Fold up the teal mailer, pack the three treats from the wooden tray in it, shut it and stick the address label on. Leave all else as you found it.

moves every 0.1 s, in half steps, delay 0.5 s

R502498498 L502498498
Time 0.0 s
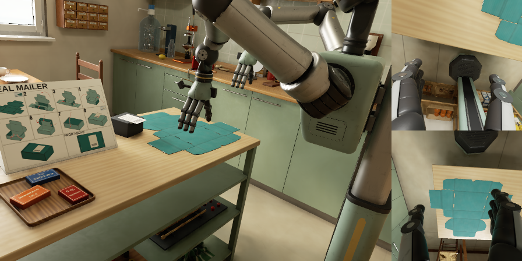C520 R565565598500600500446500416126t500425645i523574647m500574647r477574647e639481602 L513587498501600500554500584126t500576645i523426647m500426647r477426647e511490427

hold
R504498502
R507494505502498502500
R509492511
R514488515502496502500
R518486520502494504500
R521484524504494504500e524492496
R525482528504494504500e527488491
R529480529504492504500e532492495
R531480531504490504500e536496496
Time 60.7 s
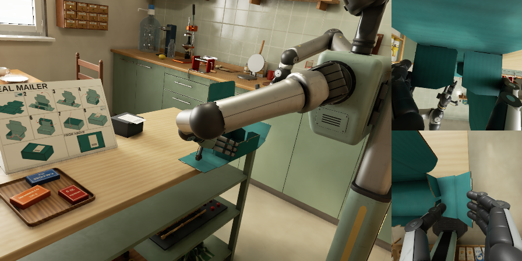C520 R593606611471595513563509577041t500470645i523528647m500528647r477528647e669506631 L541627551560544567424505565126t500591635i523412638m500411637r477412637e517562433

R516574518487494513500e512534495
R504552504498498504500e492514505
R500522496e492506505
hold
hold
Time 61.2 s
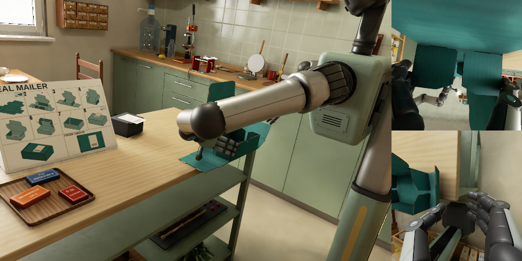C520 R608613625453588488551538577041t500470645i523528647m500528647r477528647e713531626 L541627551560544567424505565126t500591635i523412638m500411637r477412637e517563433

hold
hold
hold
hold
hold
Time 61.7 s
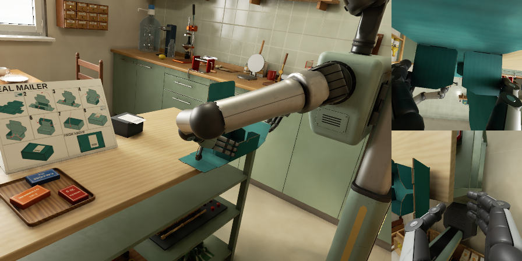C520 R610625628448584482547545576041t500470645i523528647m500528647r477528647e715536625 L541627551560544567424505565126t500591635i523412638m500411637r477411637e517562434

R491506489493496507500
R478516478485494512500
R466526467480490518500
R457526458474488523500
R455512454469488527500
R455490452470488525500
R459462450487494513500
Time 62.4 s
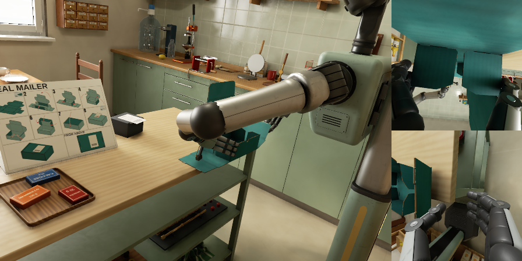C520 R608626626446581478544549575041t500470645i523528647m500528647r477528647e715536625 L541627551560544567424505565126t500591635i523412638m500411637r477411637e517562433

R458440446504502500500
R454440441511506491500 Lm500502501r500501501
R447452433513506489500 Lt500497502r500503502
R440472426513506489500 Lt500494504i500503501m500505502
R442492426515506488500 Lt500490506i500505502m500506503r500506504
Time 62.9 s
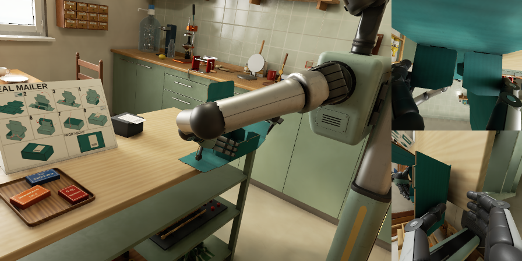C520 R596628615436562455524573564040t500470645i523528647m500528647r477528647e706539629 L541627551560544567424505565126t500592634i523412638m500410637r477411636e517562433

R459514436518508484500 Lt500489506i500506503m500506503r500507504
R479530452524510479500 Lt500492505r500507504
R489536469537514468500 Lt500496503
R490534483548520459500e317472497 Lt500499501m500502502r500503502
R489532493546518461500e313478479 Lt500499501m500501501e499500506
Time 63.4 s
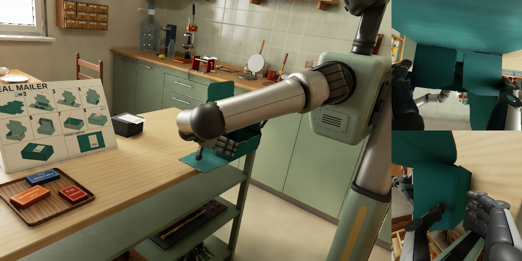C520 R582616598439571465533563570040t500471645i523528647m500528647r477528647e698535632 L541627551560544567424505565126t500591635i523413638m500412637r477412637e517562433

R492534497539516468500t500501500 Lt500499500m500499500
R496534498530512477500 Li500500501r500501501
R500536500520508484500t500503500i500499500m500499500r500498500 Lt500499500i500499500
R500528500520508482500t500506499i500496499m500497499r500496499 Lt500501500i500499500m500502501r500500499
R498518498524510479500e389486435 Li500498499
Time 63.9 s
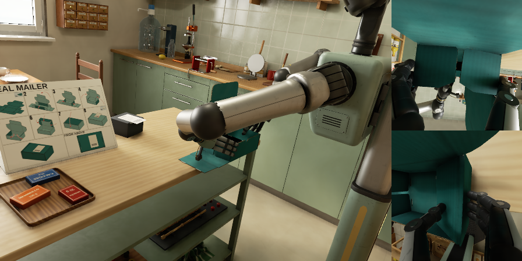C520 R576624589459591497555528578041t500470645i523528647m500528647r477528647e664530636 L541627551560544567424505565126t500587638i523417640m500414639r477416640e517563433

R496510498526512479500t500506498i500495499m500496499r500496499e392474427
R498506500522510482500t500506499i500495499m500496500r500495499e410470427 Li500498499r500499500
R502504504515506486500i500495499m500495500r500494499e444476450 Lm500501501
R507502505507504493500t500505499i500494499m500495499r500494499e473484473 Li500499499r500499500
R509500507t500506499i500494499m500494499r500494499
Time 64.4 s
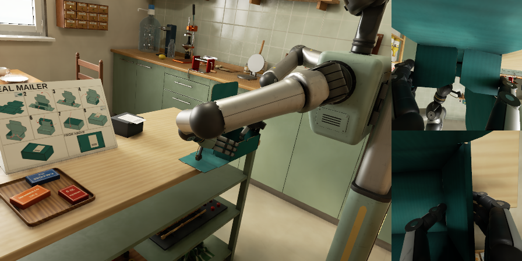C520 R575633589479595522566497575038t500472645i523527646m500527646r477527647e631529626 L541627551560544567424505565126t500588637i523416640m500414639r477415639e517562434

R509500505498500502500t500507498i500494499m500495499r500495499
R509500505496498504500t500508498m500495499r500495499
R509498505494496505500t500508498i500495499m500495499r500495499
R509498505492496505500t500508498i500495499m500495499r500495499
R507496505493498507500t500508498i500494500m500495500r500495500
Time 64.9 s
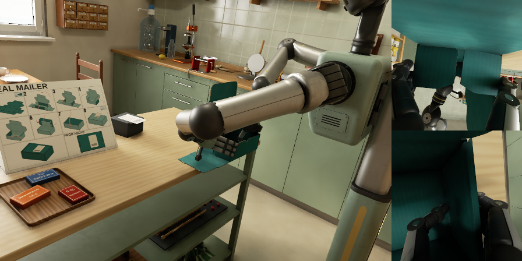C520 R575634590492593537569479569028t500477644i523523646m500523646r477522646e612522611 L541627551560544567424505565126t500590636i523414639m500413639r477413638e517562433

R509496507493498507500t500509497i500494499m500495499r500495499
R509496507491496509500t500510497i500494499m500494499r500494499
R509498505487494509500t500511496i500494498m500494498r500493498
R506498503485494512500t500512496i500494499m500494499
R506496501483494514500t500512496i500493499m500494499r500494499
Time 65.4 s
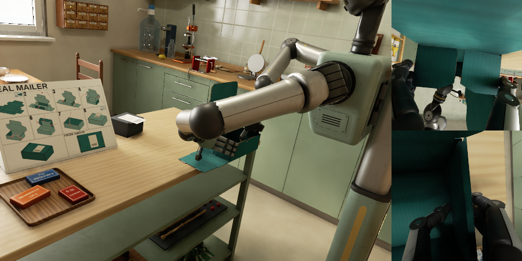C520 R577634591487594532568485572017t500482643i523518645m500517645r477517645e617522615 L541627551560544567424505565126t500589636i523414639m500413639r477413638e517562433

R506496501482492516500t500512496i500493499m500494499r500493499
R506496501478490518500t500512496i500492498m500493498r500492498
R506494501476490521500t500512495i500491497m500491497r500491497
R506494501476490521500t500514494i500490497m500491497r500490497e606520531
R506494501478490520500t500515493m500491497
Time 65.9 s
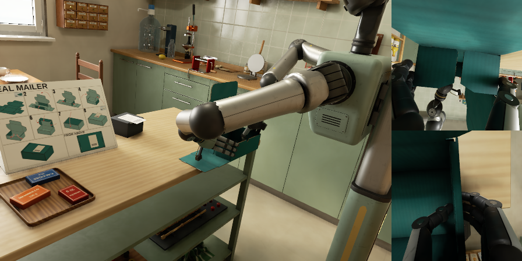C520 R578634592478595521566499576009t500487642i523513645m500513645r477513645e629522624 L541627551560544567424505565126t500589637i523414639m500413639r477413638e517562433

R502494502485494514500t500516492
R500494500493498507500
hold
hold
R503504492513506487500
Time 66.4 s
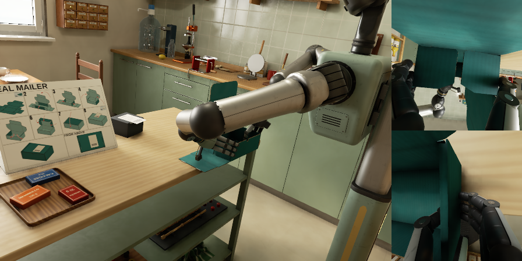C520 R578633592461592500557524579005t500488643i523511645m500511645r477511645e654527634 L541627551560544567424505565126t500589637i523414639m500413639r477413638e517562433

R505508487528514475500t500516492i500493497m500494498r500493497
R497506488535516470500t500515493i500493498r500494498
R493508493537516470500t500513494i500493498
R496512496539516468500t500511495m500494498
R496514498535516470500t500509496
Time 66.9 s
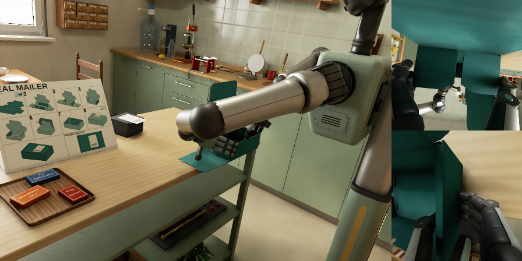C520 R579632593458591496555529578005t500487644i523510645m500510645r477510645e662529635 L541627551560544567424505565126t500589637i523414639m500413639r477413638e517562433

R498516498524512479500t500508497i500492497
R500518500511506491500t500507498
R502520502t500508497i500493497m500494498r500493497e482510486 Lm500501500
R502518504
hold
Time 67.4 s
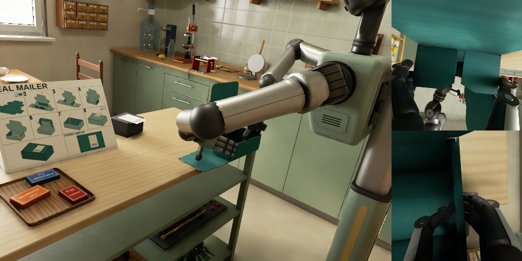C520 R578634591486594530568487572004t500490642i523512646m500512645r477511646e624522621 L541627551560544567424505565126t500589637i523414639m500413639r477413638e517562434

hold
hold
R502500502
hold
hold
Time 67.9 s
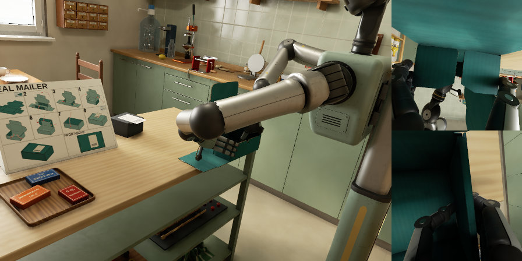C520 R578636591493592538570477568004t500491641i523513646m500513646r477512646e612523611 L541627551560544567424505565126t500589637i523414639m500413639r477413638e517562434

hold
R502498500
hold
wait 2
Rt500507498i500493498r500493498
Rt500503499i500497499m500497499r500497499
